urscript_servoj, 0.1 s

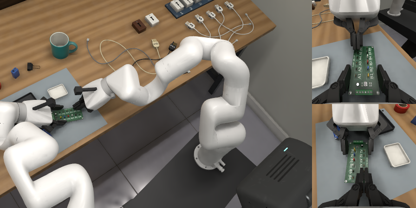R joints -33 36 65 128 47 -2 -92, 572 -44 40, 35 63 -69, 87 -49 0, 2. L joints 22 53 -20 73 67 94 -134, 598 40 24, -41 -75 -52, -87 49 -1, 59. Camera 86 373 1309, 19 -45 -87, -72 -67 19
servoj([-0.5694, 0.6218, 1.1341, 2.2270, 0.8148, -0.0387, -1.5987]) # right
rq_move(249) # right
servoj([0.3843, 0.9228, -0.3468, 1.2802, 1.1664, 1.6399, -2.3331]) # left
rq_move(86) # left

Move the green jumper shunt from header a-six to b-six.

servoj([-0.5713, 0.6037, 1.1337, 2.2257, 0.8165, -0.0231, -1.5889]) # right
rq_move(255) # right
servoj([0.3887, 0.9311, -0.3485, 1.2957, 1.1638, 1.6253, -2.3457]) # left
rq_move(117) # left
